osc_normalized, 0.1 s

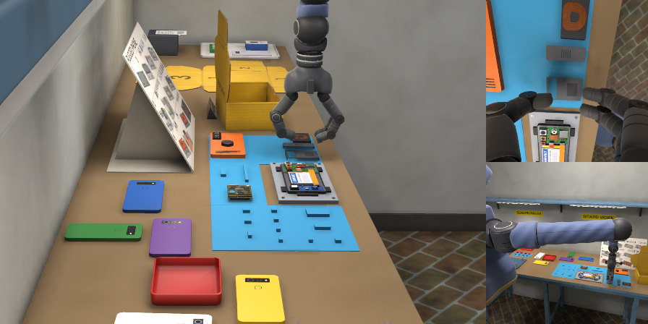R 761 -583 46, 0 1 -100, -97 -26 0, 45, tips 0 -35 159, 15 33 160, -15 32 160. Base. Camera 514 1228 622, 20 -92 -33, -97 -22 3

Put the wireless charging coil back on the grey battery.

[0.032, -0.131, -0.001, 0.000, 0.000, 0.000, 0.41, 0.000, 0.000, 0.000, 0.000, 0.000, 0.000, 0.000, 0.000, 0.000, 0.000, 0.000, 0.000]
